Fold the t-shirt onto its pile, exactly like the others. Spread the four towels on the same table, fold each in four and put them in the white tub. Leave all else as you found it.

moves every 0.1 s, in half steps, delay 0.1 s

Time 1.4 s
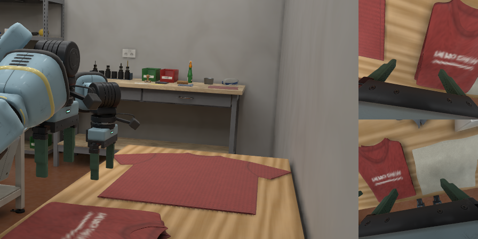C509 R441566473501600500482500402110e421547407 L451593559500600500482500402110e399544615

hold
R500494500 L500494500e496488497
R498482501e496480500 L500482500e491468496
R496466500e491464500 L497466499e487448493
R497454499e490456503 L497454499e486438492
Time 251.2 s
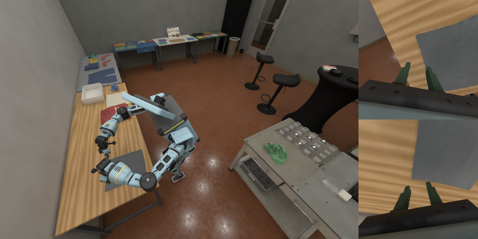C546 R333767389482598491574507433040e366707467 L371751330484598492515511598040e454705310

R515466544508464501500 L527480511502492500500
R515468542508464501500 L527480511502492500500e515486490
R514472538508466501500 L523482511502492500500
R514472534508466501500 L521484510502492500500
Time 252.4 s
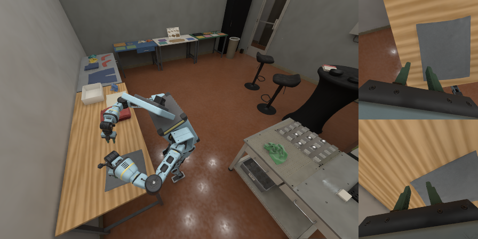C546 R343747411484598492598517511040e363695492 L386740336485599492500508600040e462700305

R517478524506466501500 L517490508502494500500
R516480522506466503500 L517490510500494500500
R516478522506464503500e503482523 L517490510500494500500
R518480522506464503500 L517490508502494500500
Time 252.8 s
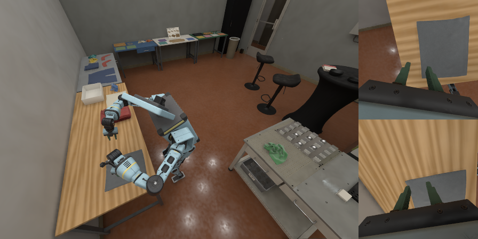C546 R347742417484598492591518538040e363693497 L390738338485598492495507600040e464699304

R518484520506466503500 L517490508502494500500
R516484518506466503500 L515492508
R516484518506464503500 L515492510500496500500
R516486518506464501500 L517492510500494500500
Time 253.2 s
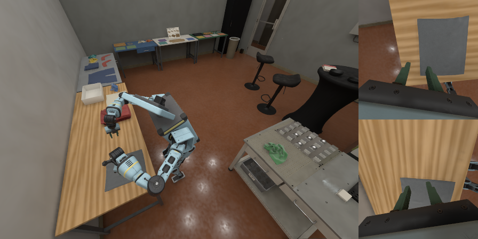C546 R351738421483598492577518562040e364690502 L394736340485599492491506599040e466699303

R516488518506464501500 L517492510502494500500
R516488518506466503500 L515492508502494500500
R516488516506466503500 L515494508502494500500
R516488516506464503500 L515494510500494500500e506492497
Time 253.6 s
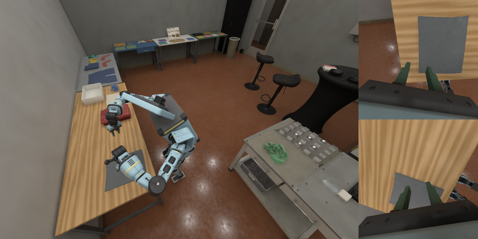C546 R355735425484598492556516581040e365689506 L397734342485599492487506599040e467698303

R516488518506464503500e504490517 L515492512500494500500e506486499
R516490518506466503500 L515492512502494500500e506490499
R516488516506466503500 L515494510502494500500e504500498
R517492514506464501500 L515498510502494500500e504500498
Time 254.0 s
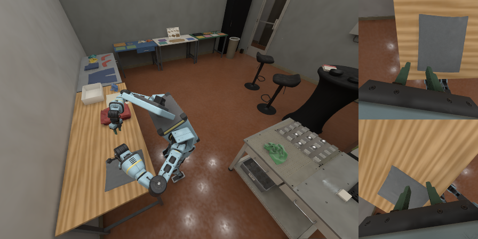C546 R358732429484598492532513594040e366688510 L400732344484598492482505598040e468696302

R515490512506464503500 L515494512500494500500e504494498
R517492514506464503500 L515492512500494500500e504494498
R517494514506464503500 L515496512502494500500e502502498
R515494514506466503500 L515496510502494500500e504498498
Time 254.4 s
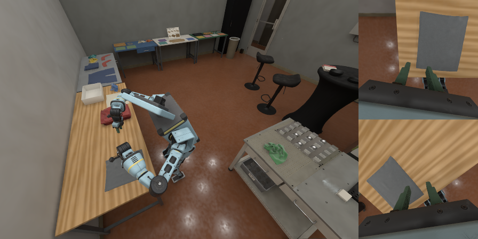C546 R362730432484598492505509600040e367687513 L404731347485598492478504597040e469695302

R515494512506468503500 L513496510500496500500
R513494510504472502500 L511494509500496500500
R509500507504478500500 L509498509502496500500
R507500505502484500500 L503498506
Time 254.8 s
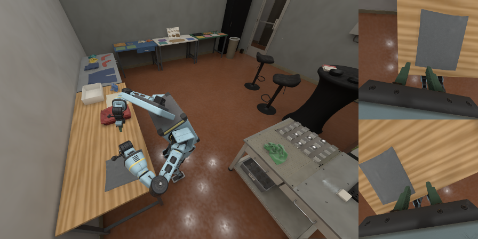C546 R365729435484598492480505598040e367687515 L407730349485599492474504596040e470695302

L502500502500498500500
R500500500500498500500
hold
hold
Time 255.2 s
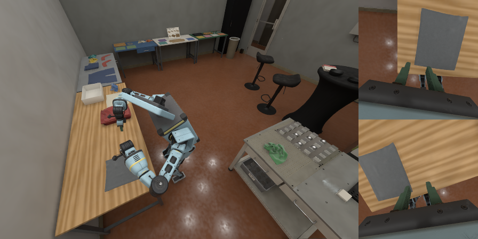C546 R366729435484598492472503596040e367687516 L408730350485599492472503596040e470695302

hold
B500500502
B500501506
B501502510
B501502514
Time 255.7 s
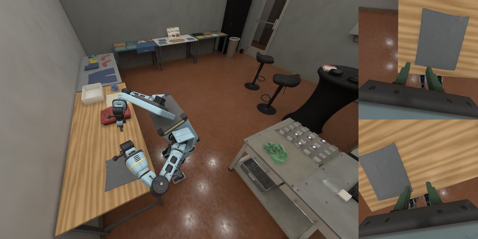C546 R366729434484598492471504596040e367687514 L409730349485599492471503596040e471695301

B501503518
B502504522
B502504526
B502504530
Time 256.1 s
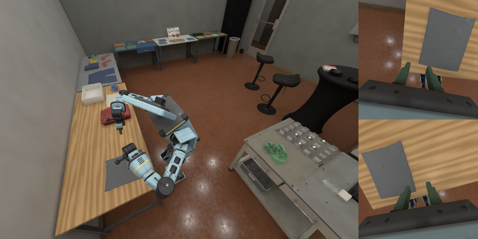C546 R367729425485598491466504594040e363687507 L414730343485598491465503594040e479695299

B502505534
B503506537
B503507541
B503507544
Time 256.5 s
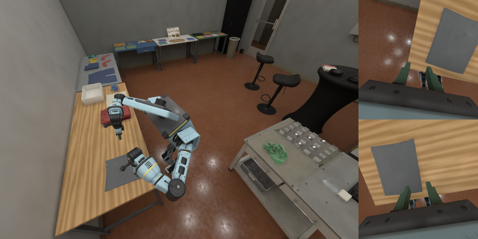C546 R369729410486598489456503590040e357687491 L426730333486598490455503589040e493695297

B503508548
B504508551
B504509555
B504509557
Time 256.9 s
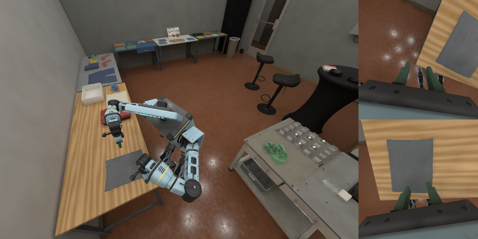C546 R376729388488598487443503582040e351687468 L443730321488598488442503582040e515695296

B504509560
B504510563
B504511566
B504511569
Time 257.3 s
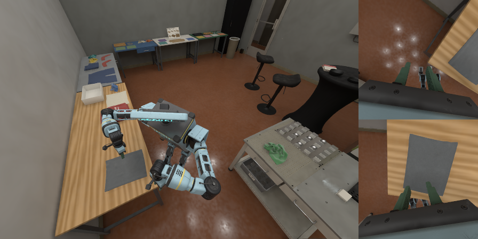C546 R388729364490598485428503569040e349687438 L467730311490598486428503569040e542695299

B505511572
B505512573
B505512575
B505512577
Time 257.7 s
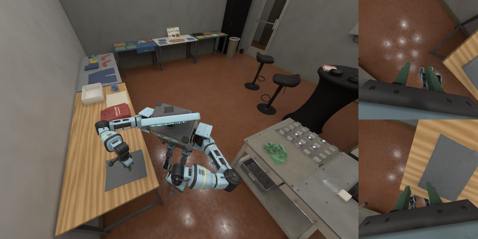C546 R408729338494598483414503552040e354687403 L497730304494598484414503551040e572695310

B505513579
B505513580
B505513581
B505513583
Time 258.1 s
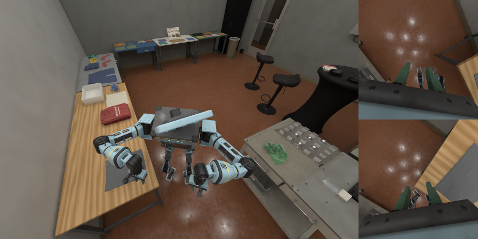C546 R437729317498598482404503529040e368687366 L531730305498598483404503529040e602695329

B505514583
B505514585
B505514585
B506514585
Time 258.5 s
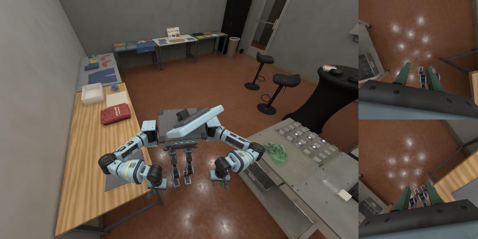C546 R472729302503598483400503503040e392687332 L566730316502599483400503503040e628695356

B506513585
B505513585
B505514586
B505514585
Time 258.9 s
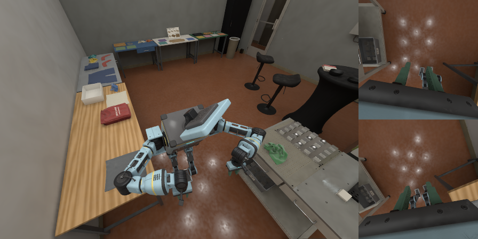C546 R509729297507598484403503477040e425687305 L597730334507599484403503476040e646695390

R502498502 B505514584
B505513583
B505513582
B505513581
